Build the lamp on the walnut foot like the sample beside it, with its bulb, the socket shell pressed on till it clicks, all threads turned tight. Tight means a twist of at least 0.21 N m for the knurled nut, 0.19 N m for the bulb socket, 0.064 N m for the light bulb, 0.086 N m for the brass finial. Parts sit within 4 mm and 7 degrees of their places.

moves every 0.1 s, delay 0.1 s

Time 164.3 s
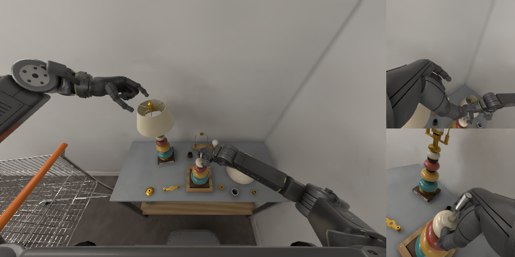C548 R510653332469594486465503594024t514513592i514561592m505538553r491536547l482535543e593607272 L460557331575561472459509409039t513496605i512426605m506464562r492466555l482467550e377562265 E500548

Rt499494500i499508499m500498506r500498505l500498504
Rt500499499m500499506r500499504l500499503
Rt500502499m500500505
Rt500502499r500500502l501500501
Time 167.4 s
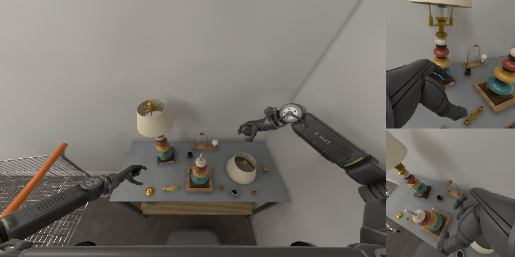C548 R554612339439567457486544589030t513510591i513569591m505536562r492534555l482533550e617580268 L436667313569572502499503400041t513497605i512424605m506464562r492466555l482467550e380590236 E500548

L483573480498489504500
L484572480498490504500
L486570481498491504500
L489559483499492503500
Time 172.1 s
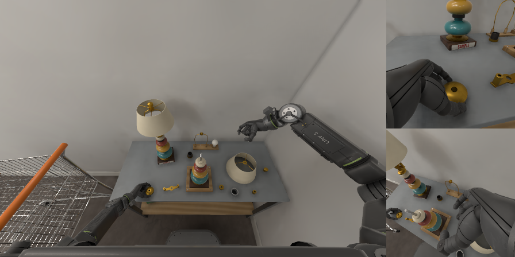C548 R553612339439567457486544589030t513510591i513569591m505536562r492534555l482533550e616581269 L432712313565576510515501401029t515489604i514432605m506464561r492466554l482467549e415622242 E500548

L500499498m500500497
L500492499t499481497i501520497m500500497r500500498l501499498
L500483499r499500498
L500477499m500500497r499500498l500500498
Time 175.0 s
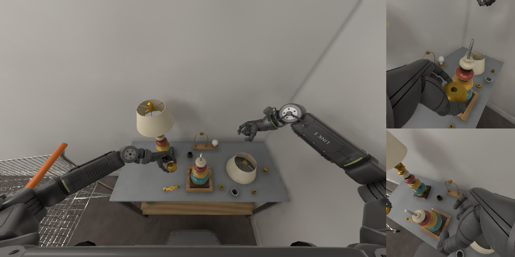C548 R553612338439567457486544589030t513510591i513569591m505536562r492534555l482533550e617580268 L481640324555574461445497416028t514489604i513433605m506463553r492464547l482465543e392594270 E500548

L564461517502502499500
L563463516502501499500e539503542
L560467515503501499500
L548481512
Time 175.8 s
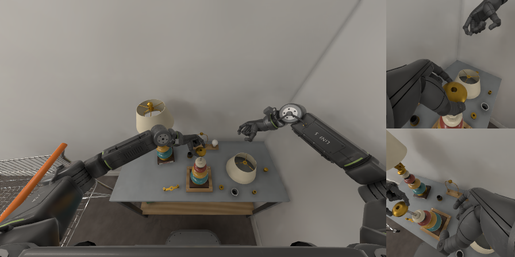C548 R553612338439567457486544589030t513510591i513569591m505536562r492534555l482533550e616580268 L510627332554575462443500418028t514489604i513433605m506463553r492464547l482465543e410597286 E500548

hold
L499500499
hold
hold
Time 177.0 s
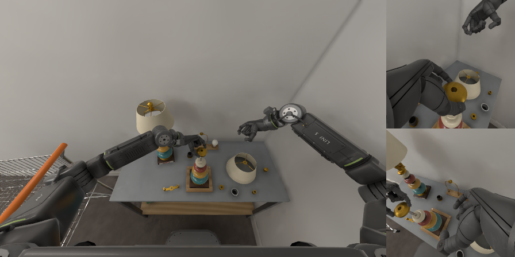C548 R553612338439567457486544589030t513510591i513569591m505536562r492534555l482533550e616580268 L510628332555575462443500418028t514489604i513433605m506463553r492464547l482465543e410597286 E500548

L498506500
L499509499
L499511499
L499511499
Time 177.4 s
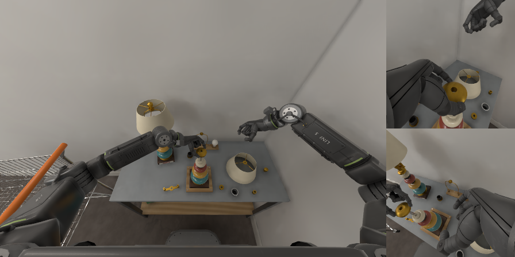C548 R553612338439567457486544589030t513510591i513569591m505536562r492534555l482533550e616580268 L510630332555575462443500418028t514489604i513433605m506463553r492464547l482465543e411598286 E500548

L499508499
hold
hold
hold
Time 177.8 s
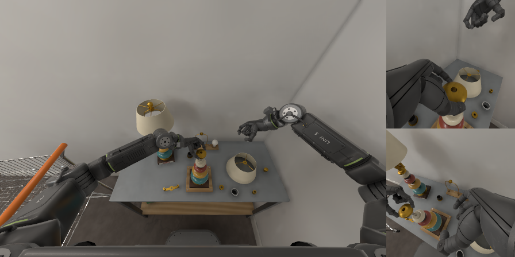C548 R553612338439567457486544589030t513510591i513569591m505536562r492534555l482533550e616580268 L510633332555575462443500418028t514489604i513433605m506463553r492464547l482465543e411599285 E500548

hold
L499511499
L499523499
L499533499
L500534499
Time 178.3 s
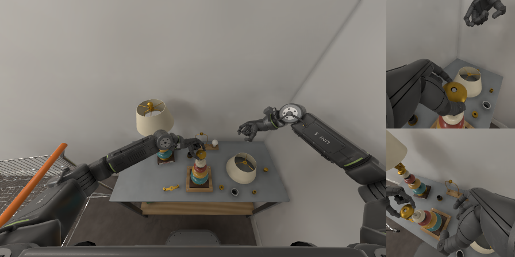C548 R553612338439567457486544589030t513510591i513569591m505536562r492534555l482533550e616580268 L509637332555575462443500418028t514489604i513433605m506463553r492464547l482465543e412601284 E500548

L500529499
L499523498
L499514498
Lt502485498i501514498
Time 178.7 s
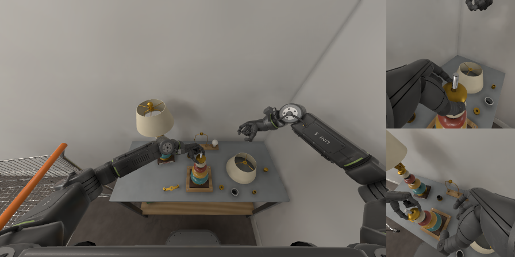C548 R553612338439567457486544589030t513510591i513569591m505536562r492534555l482533550e616580268 L510646332555575462443500418028t514489604i513433605m506463553r492464547l482465543e414604283 E500548

Lt500495500i500505500
Lt500501500i500499500
Lt499501500i500499500
Lt499502500i500498500
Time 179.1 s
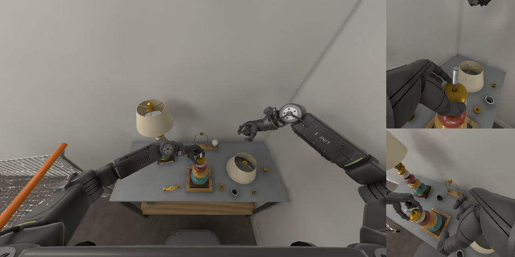C548 R553612338439567457486544589030t513510591i513569591m505536562r492534555l482533550e616580268 L510647332555575462443500418031t515491605i513431605m506463553r492464547l482465543e415604283 E500548

Lt500502500i500498500
Lt500505500i500495500m500500501r500501501l500501501
Lt499506500i500494500m500501505r500503503l500500502
Lt499504500i500496500m500501506r500501505l500501503
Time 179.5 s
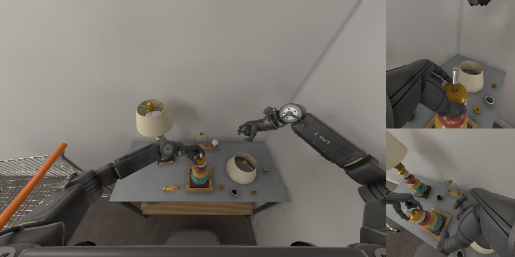C548 R553612338439567457486544589030t513510591i513569591m505536562r492534555l482533550e616580268 L510647332555575462443500418037t514494605i512427606m506463554r492465547l481465543e415604283 E500548

Lm500501506r500500504l501502505
Lt499500500m500500504r500500502
Lm500500503r500500503l500500502
Ll500500502
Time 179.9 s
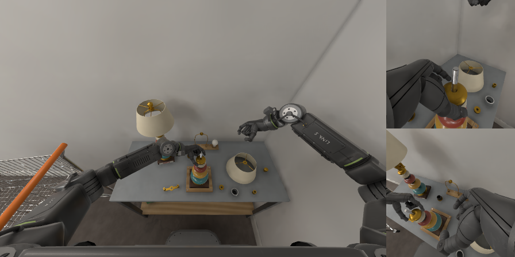C548 R553612338439567457486544589030t513510591i513569591m505536562r492534555l482533550e616580268 L510647332555575462443500418040t513497605i512425606m506464562r492466554l482467549e415604283 E500548

Lr500500503
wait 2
R507513495505505499500t500505500i500495500 L490487505
R516528491509510497500 L480473510
R525544486513514495500i501495500 L470459509501499502500
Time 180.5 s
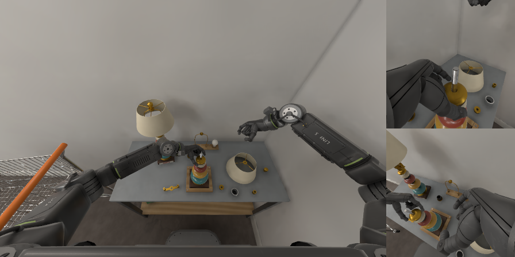C548 R555615338438569462490541591025t513513591i513565592m505536562r492534555l482533550e618580264 L507644333555575462443500418040t513497605i512425606m506464562r492466555l482467550e413603283 E500548

R529553481515515493500i500498499 L464451502502499503500
R530558477514513491500t501505499i501495499m500500498r500500498l500500498 L459447490503499505500e459467494
R528561474513510490500t500501500i500499500m500500501r500499500l501500500 L456445479504499507500
R524561472510505489500t500502499i500496499m500500499r500500499l500500499 L455443474504499508500
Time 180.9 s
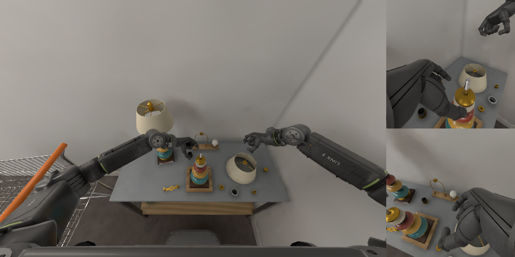C548 R563631334439577480505528596019t514517590i514561591m505536561r492534554l482533549e623577252 L497631334552578465444500417040t513497605i512425606m506464562r492466555l482467550e401594282 E500548

R522562470507500489500t500499500i500502500m500500501r500500501l500500501 L455442473504498508500
R519562468504495488500i500502501 L454441477502496507500
R518562466502492488500 L454440482500494505500
R517561465502490487500 L454439490496491503500
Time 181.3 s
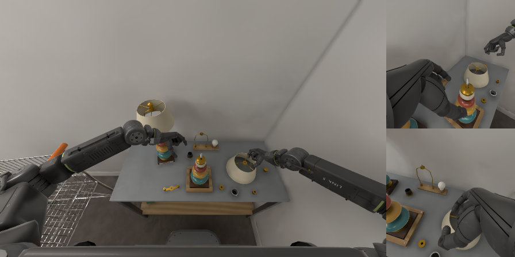C548 R571651325449585487508520598020t513517590i514563591m505536562r492534555l482533550e624579247 L483613327547583470447499415040t513497605i512425606m506464562r492466555l482467550e388582275 E500548

R518561465502489487500 L454438498494489501500
R521561466503490487500 L455438506491486499500
R525560469505492488500 L457441511491485497500
R530559472507495488500 L464449512491486496500
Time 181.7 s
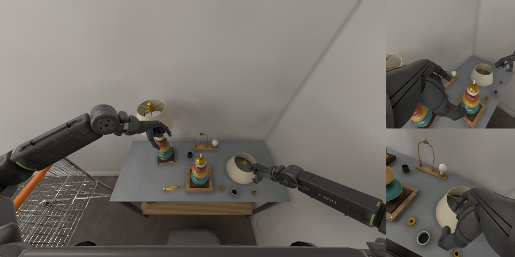C548 R578673314464592484499516599021t514516590i514563592m505536562r492534555l482533550e622584244 L467592327551581471460492409040t513497605i512425606m506464562r492466555l482467550e380570270 E500548

R534559474508498488500 L473461510493488496500
R537557477510500489500 L483475506
R539553480511502490500
R535544484510503491500
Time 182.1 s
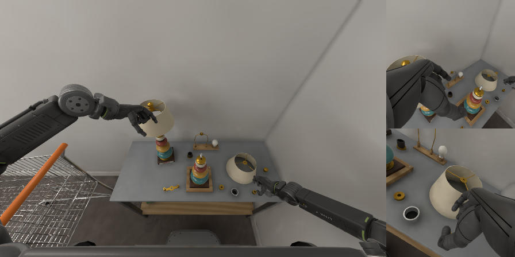C548 R588689307474596492498508600021t514516590i514563592m505536562r492534555l482533550e618592239 L461582330556578472469488406040t513497605i512425606m506464562r492466555l482467550e378566268 E500548

R527533488508503493500
R517520492
R509510496
R503503498501501499500
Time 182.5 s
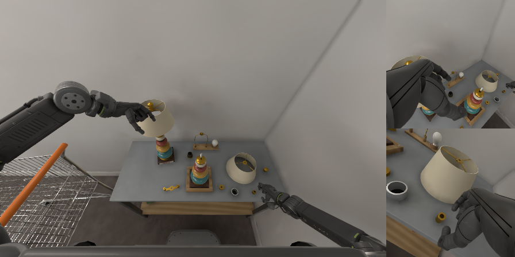C548 R597699304480598500501500600021t514516590i514563592m505536562r492534555l482533550e614599235 L460582330556578472470488406040t513497605i512425606m506464562r492466555l482467550e378566268 E500548

hold
hold
hold
R500500500
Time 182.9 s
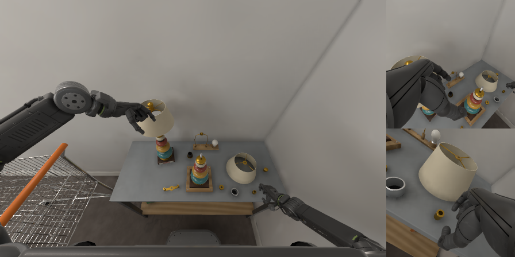C548 R597700304481598501502500600021t514516590i514563592m505536562r492534555l482533550e614599235 L461582330556578472470488406040t513497605i512425606m506464562r492466555l482467550e378566268 E500548

hold
L500500499
L501500500
hold
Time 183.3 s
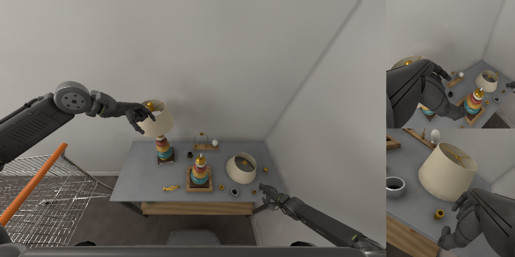C548 R597700304481598501502500600021t514516590i514563592m505536562r492534555l482533550e614599235 L461582330556578472470488406040t513497605i512425606m506464562r492466555l482467550e378566268 E500548

hold
hold
hold
R494507508
R489516516
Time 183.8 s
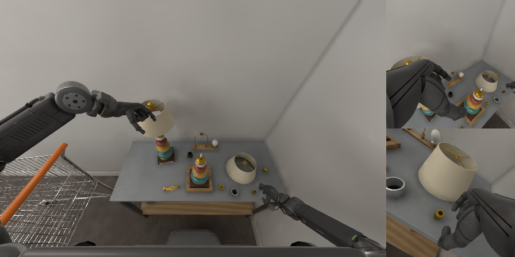C548 R597700304481598501502500600021t514516590i514563592m505536562r492534555l482533550e613600235 L461582330556578472470488406040t513497605i512425606m506464562r492466555l482467550e379566268 E500548

R487524519500500499500
R490527517
R493527511
R496524505
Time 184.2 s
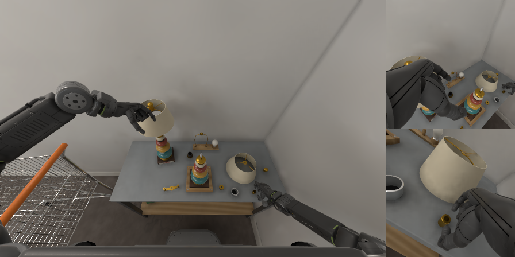C548 R594709310481598500502500600021t514516590i514563592m505536562r492534555l482533550e608606243 L461582330556578472470488406040t513497605i512425606m506464562r492466555l482467550e379566268 E500548

R498516502
R500509500
hold
Rt500503500i500497500
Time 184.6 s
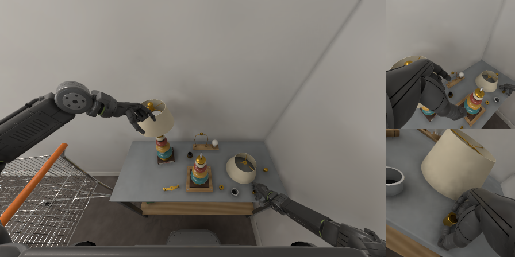C548 R593713311482598501502500600021t514516590i514563592m505536562r492534555l482533550e605608247 L461582330556578472470488406040t513497605i512425606m506464562r492466555l482467550e379566268 E500548

Rt500505500i500495500
Rt501504500i501495500
Rt501503500i501495500
Ri501495500
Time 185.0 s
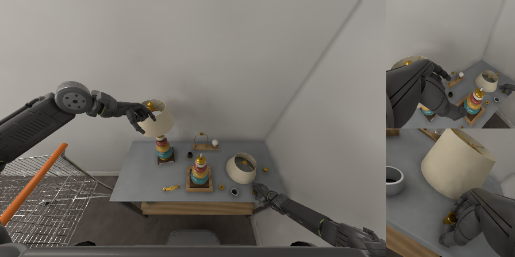C548 R593713311482598500502500600012t514521590i515556592m505536562r492534555l482533550e604608247 L461582330556578472470488406040t513497605i512425606m506464562r492466555l482467550e379566268 E500548

Rt500502500i500495500
Rt500502500i500495500
Rt500503500i500495500
Rt500504500i500499500
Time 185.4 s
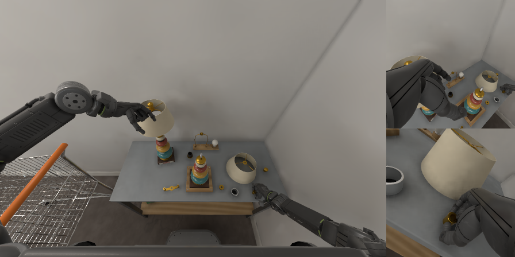C548 R593713310482598500502500600008t514523591i515552592m505536562r492534555l482533550e604608247 L461582330556578472470488406040t513497605i512425606m506464562r492466555l482467550e379566268 E500548

Rt500501499i500498498
Rt500504498i501495497m500500498r500500498l500500498
Rt501507497i502491496m500500497l501500498
R500498499r500500497
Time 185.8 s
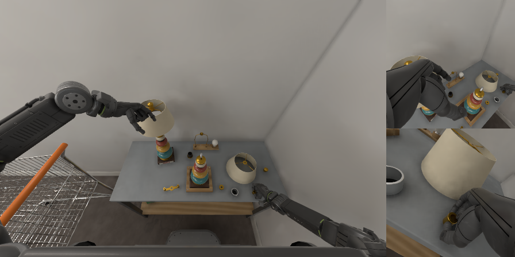C548 R593713310482598500502500600007t514524590i515551592m505536560r492534554l482533549e604608247 L461582330556578472470488406040t513497605i512425606m506464562r492466555l482467550e379566268 E500548

R500490499t501508497i502491496m500500497l501501498
R500482499r500500498l501500498
R500476499m500500497r500500498l500500498
R500476499
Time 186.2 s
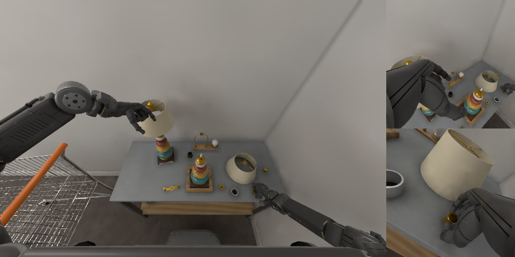C548 R593709310482598500502500600007t515524591i516551592m505536557r492534551l483533547e607606244 L461582330556578472470488406040t513497605i512425606m506464562r492466555l482467550e379566268 E500548

R499483499m500500497r500500498l500500498
R500490500
Rt501508496m500500498r500500498l500501498
R500498500
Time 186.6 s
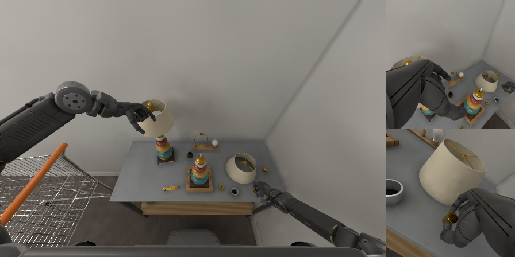C548 R593705311482598500502500600007t515525591i516551592m505536554r492534549l482533544e609604241 L461582330556578472470488406040t513497605i512425606m506464562r492466555l482467550e379566268 E500548

hold
Rm500501499r500501499l500501499
R498498499
R487488503500496500500
R474477508501491500500
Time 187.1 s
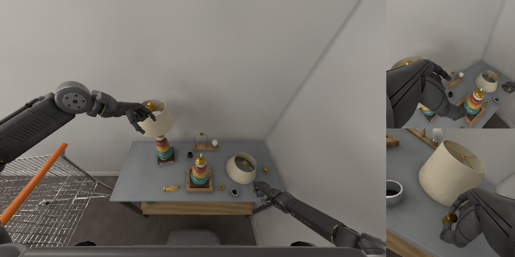C548 R593704311482598500501500600007t515525590i516551592m505537553r492534548l482535543e609604241 L461582330556578472470488406040t513497605i512425606m506464562r492466555l482467550e379566268 E500548

R461465513501487500500r499501499
R452458516501485501500
R448453517501484501500
R446450517501485501500
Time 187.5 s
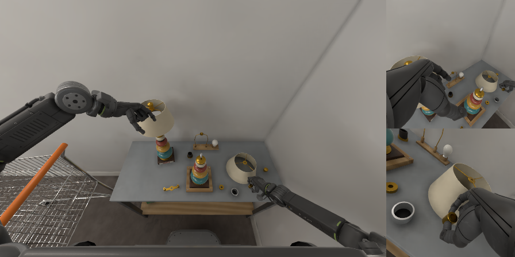C548 R579693316482598499486499599007t515525590i516551592m505537553r491535547l482535543e613600242 L461582330556578472470488406040t513497605i512425606m506464562r492466555l482467550e379566268 E500548

R446449517501486500500
R446449516501487500500
R447449516501487500500
R447449516501488500500
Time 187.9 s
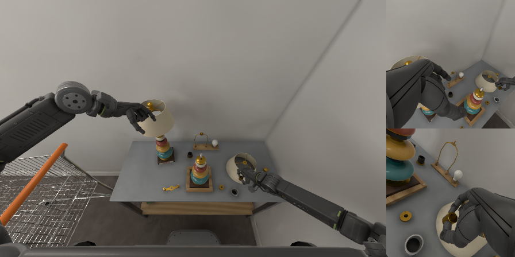C548 R563677321483598497472498596007t515525590i516551592m505537553r491535547l482535543e614597247 L461582330556578472470488406040t513497605i512425606m506464562r492466555l482467550e379566268 E500548

R447449516501490500500
R447448516501491499500e489507523
R447448515501492499500
R447448514501492499500
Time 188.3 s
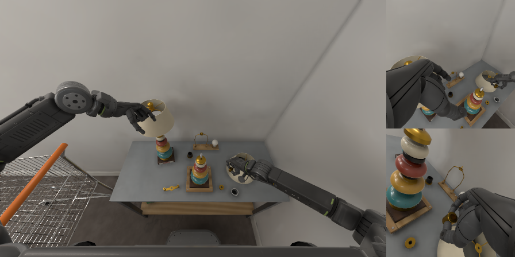C548 R546661327484599496462497593007t515525590i516551592m505537553r491535547l482535543e612598254 L461582330556578472470488406040t513497605i512425606m506464562r492466555l482467550e379566268 E500548

R447448514501492499500
R447448513501491499500
R448447510501491499500
R448447507501491499500
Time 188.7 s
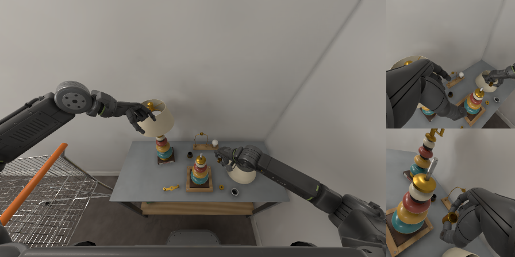C548 R530645331486599496454497589007t515525590i516551592m505537553r491535547l482535543e605600265 L461582330556578472470488406040t513497605i512425606m506464562r492466555l482467550e379566268 E500548

R450447502500490499500
R453451499499490499500e475491543
R462467497499492499500e479491535
R472485497499494500500t502508496r500501500e484494524
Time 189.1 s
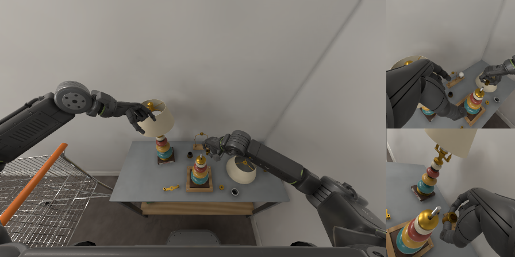C548 R514629332488599494444498583007t515525590i516551592m505537553r491535547l482535543e598599277 L461582330556578472470488406040t513497605i512425606m506464562r492466555l482467550e379566268 E500548

R484497498
R493500498500498500500 L501499498
hold
hold
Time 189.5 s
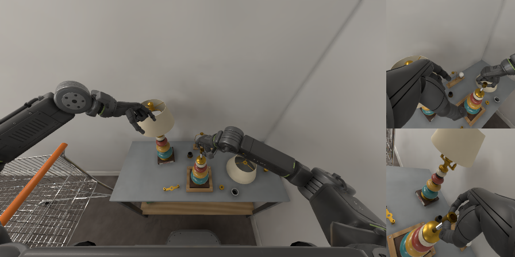C548 R511629331488599493443499582007t516525590i516551592m505537553r491536547l482535543e595599280 L461582330556578472470488406040t513497605i512425606m506464562r492466555l482467550e379566268 E500548

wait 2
R501502500
R501505501
R501508501
R501510500
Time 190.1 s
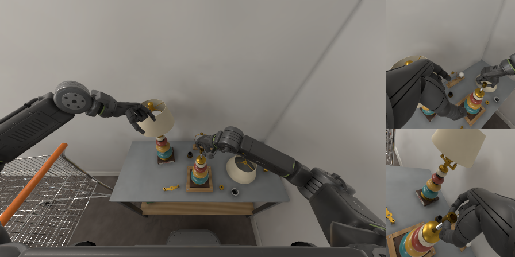C548 R511630332488599493442499582007t516525590i516551592m505537553r491536547l482535543e595599280 L461582330556578472470488406040t513497605i512425606m506464562r492466555l482467550e379566268 E500548

R501511499
R501511498
R501508498
R501505499
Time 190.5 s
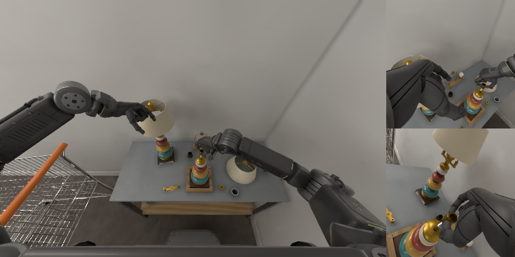C548 R511634332488599493442499582007t516525590i516551592m505537553r491536547l482535543e595600279 L461582330556578472470488406040t513497605i512425606m506464562r492466555l482467550e379566268 E500548

hold
hold
hold
hold
R500512498
